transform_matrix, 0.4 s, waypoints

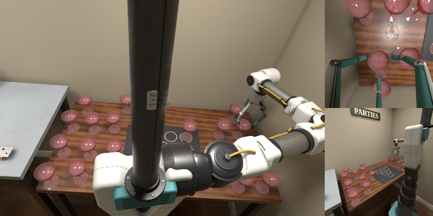R 464 -623 902, 0 0 -100, 64 77 0, 88, tips 0 -50 199, 44 25 199, -43 25 200. Base. Camera -227 21 1733, 69 -16 -70, -16 -98 7
matrix: -0.765 0.644 0.001 0.464 0.644 0.765 0.001 -0.623 0.000 0.002 -1.000 0.902; gripper: 0.088; thumb: 0.000 -0.050 0.199; index: 0.044 0.025 0.199; middle: -0.043 0.025 0.200
base: 0.000 0.000 0.000

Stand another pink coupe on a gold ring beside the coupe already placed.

matrix: -0.765 0.644 0.001 0.464 0.644 0.765 0.001 -0.623 0.000 0.002 -1.000 0.858
